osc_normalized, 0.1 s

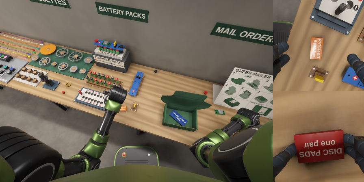R 242 -650 19, -17 8 -98, 40 91 1, 76, tips 0 -44 145, 12 47 146, -12 51 147. L 444 132 141, 0 19 -98, 100 0 0, 99, tips 0 59 146, 12 -57 147, -12 -57 147. Base. Head 0 60. Camera 99 -1 878, 50 0 -87, 0 -100 0

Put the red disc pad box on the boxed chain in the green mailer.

[0.000, -0.004, 0.047, 0.000, 0.000, 0.000, 0.04, 0.000, 0.000, 0.000, 0.000, 0.000, 0.000, 0.000, 0.000, 0.000, 0.000, 0.000, 0.000, 0.000, 0.000, 0.000, -0.57, 0.000, 0.000, 0.000, 0.000, 0.000, 0.000, 0.000, 0.000, 0.000, 0.000, 0.000, 0.000, 0.000, 0.000]
